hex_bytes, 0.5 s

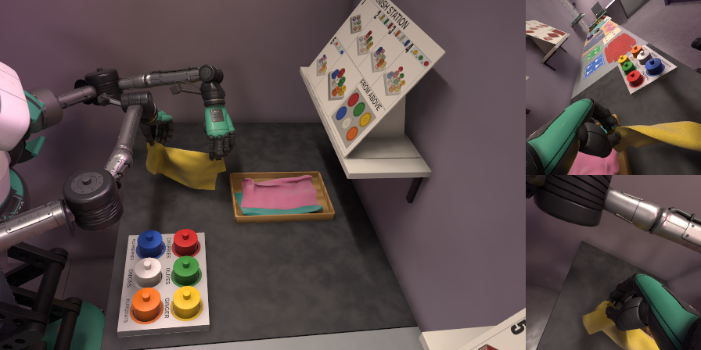R -252 762 1040, -1 100 0, 21 0 98, 0, tips 17 43 123, 22 58 126, 4 57 125, -13 52 122, -28 53 109. L -71 755 992, 2 100 -1, -29 2 96, 0, tips 16 -42 122, 22 -57 126, 5 -57 124, -13 -51 122, -28 -53 109. Base. Camera 1694, 6 64 77, 100 -10 0

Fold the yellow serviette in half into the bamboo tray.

81070E8DB7FD7FD7E2FEF8008008008008008008008008008008008008008008007AF9119127FC802791FFF800800800800800800800800800800800800800800800800800800
